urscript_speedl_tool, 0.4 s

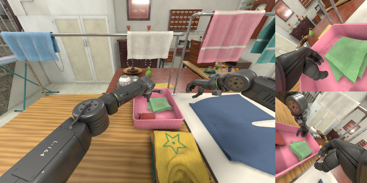R 283 293 444, -14 95 27, -45 -31 84, 26, tips 12 20 104, 17 59 105, 4 59 105, -11 59 102, -23 61 92. L 72 410 557, 1 100 6, -13 6 -99, 28, tips 12 -19 104, 18 -60 105, 4 -59 106, -11 -60 102, -23 -62 92. Base. Head 0 32. Camera 1268, 0 53 85, 100 0 0

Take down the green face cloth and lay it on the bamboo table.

speedl(in_tool([0.000, 0.000, 0.000, 0.00, 0.00, 0.00]), a=5) # right
rq_move(172) # right
set_thumb([0.000, 0.000, 0.000]) # right
set_index([0.000, 0.000, 0.000]) # right
set_middle([0.000, 0.000, 0.000]) # right
set_ring([0.000, 0.000, 0.000]) # right
set_little([0.000, 0.000, 0.000]) # right
speedl(in_tool([0.003, 0.001, 0.074, -0.01, 0.00, -0.03]), a=5) # left
rq_move(166) # left
set_thumb([0.000, 0.000, 0.000]) # left
set_index([0.000, 0.000, 0.000]) # left
set_middle([0.000, 0.000, 0.000]) # left
set_ring([0.000, 0.000, 0.000]) # left
set_little([0.000, 0.000, 0.000]) # left
set_base([0.000, 0.000, 0.000])
set_head([0.00, 0.00])
